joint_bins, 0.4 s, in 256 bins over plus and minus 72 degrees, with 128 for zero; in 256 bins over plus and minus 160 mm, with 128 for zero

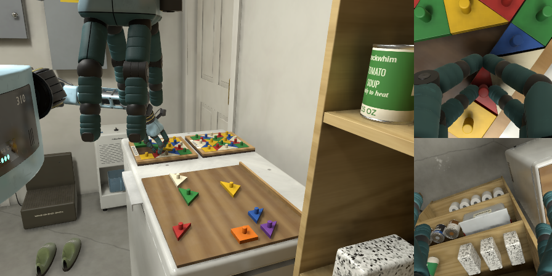R joints -17 137 46 90 136 -106 -57, 406 -266 399, 0 0 -100, 0 100 0, 112, tips 19 -66 131, 19 66 131, -19 66 131, -19 -66 131. L joints 113 120 -120 122 -126 76 -28, 332 558 44, 25 33 -91, 80 -60 0, 0, tips 19 6 131, 19 -7 130, -19 -11 132, -19 13 132. Torso joints 681. Base. Camera 474 -575 473, 4 95 -32, 100 -3 2

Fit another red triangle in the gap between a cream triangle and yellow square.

128 128 128 128 128 128 128 255 128 128 128 128 128 128 128 128 128 128 128 128 128 128 132 129 131 132 127 51 128 138 128 128 118 129 128 118 129 128 137 129 128 128 128 128
